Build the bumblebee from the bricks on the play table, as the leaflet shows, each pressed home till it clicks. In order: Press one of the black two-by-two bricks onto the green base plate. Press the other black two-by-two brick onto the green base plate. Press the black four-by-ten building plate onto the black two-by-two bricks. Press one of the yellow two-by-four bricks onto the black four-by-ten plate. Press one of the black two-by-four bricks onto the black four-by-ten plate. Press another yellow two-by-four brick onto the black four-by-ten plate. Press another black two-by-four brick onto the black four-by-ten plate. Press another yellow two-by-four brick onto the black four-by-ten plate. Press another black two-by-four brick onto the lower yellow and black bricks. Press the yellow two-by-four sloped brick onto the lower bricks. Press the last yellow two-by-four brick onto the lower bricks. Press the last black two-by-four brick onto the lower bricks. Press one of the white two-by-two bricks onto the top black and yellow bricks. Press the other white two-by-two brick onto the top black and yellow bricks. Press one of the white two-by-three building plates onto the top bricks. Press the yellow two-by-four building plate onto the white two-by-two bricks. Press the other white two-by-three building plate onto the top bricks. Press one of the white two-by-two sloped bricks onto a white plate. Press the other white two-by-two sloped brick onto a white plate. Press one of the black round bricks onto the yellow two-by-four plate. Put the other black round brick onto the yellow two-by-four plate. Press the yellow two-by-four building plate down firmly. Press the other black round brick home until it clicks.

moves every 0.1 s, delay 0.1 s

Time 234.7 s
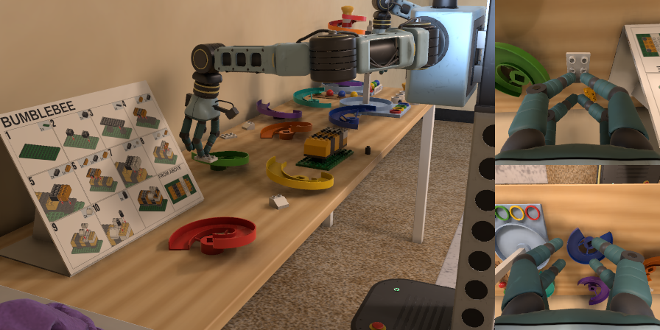C518 R609578767498600500457499410040t518472631i519528631m481527631r481473631e682550764 L471600603484598510445500416005t519511631i519490631m481495631r481506630e544542555

L540483526500544499500t500487494i500521489m500518490r500483491
L539487527500544499500t500486493m500518489r500482490
Re501500500 L539488526499544499500e500495500
L539490527499544499500e498494503
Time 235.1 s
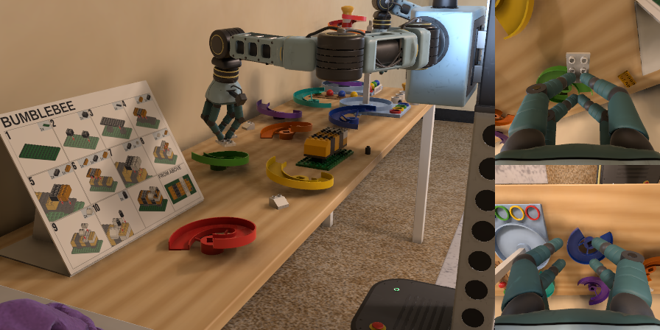C518 R609578767498600500457499410040t518472631i519528631m481527631r481473631e682550764 L483594612490598516414500449005t519511631i519490631m481496630r481506630e546541552

L540490527500544499500
L540491527500543499500
L539491527500543499500
L540492527499544499500
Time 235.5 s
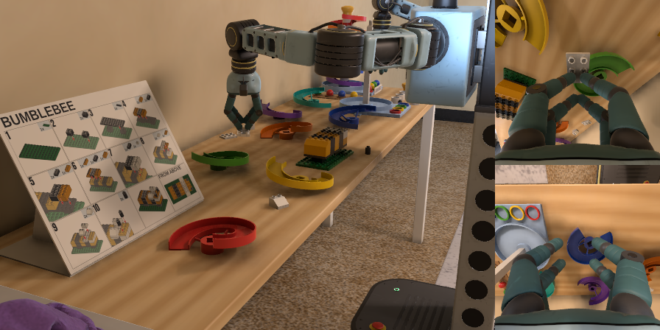C518 R609578767498600500457499410040t518472631i519528631m481527631r481473631e682550764 L499590623500599517400499506005t519511631i519490631m481496630r481506630e545539553

L540493528499544499500
L540493528500543499500
L539493527500543500500
L539493527500543500500e486495521
